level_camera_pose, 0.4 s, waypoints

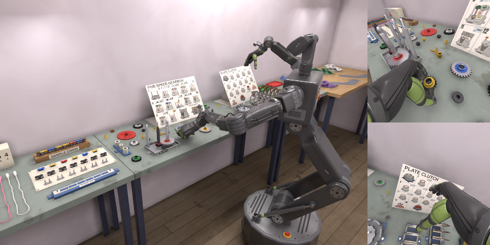R 512 446 1997, -16 98 -8, -47 0 88, 96, tips 15 -12 123, 21 106 124, 4 106 125, -13 107 122, -28 104 102. L 6 758 1445, -11 88 46, 97 0 22, 24, tips 17 -20 106, 17 -74 108, 6 -44 74, -10 -40 66, -21 -39 59. Base. Camera 769, 0 42 91, 100 1 0
R628611749484598492453500588096t500500500i500500500m500500500r500500500l500500500 L501689611489588546597500522024t500500500i500500500m500500500r500500500l500500500 B500500500

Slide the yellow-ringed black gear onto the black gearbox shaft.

L501689611489588546597500522018t500497499i500505500m500500499
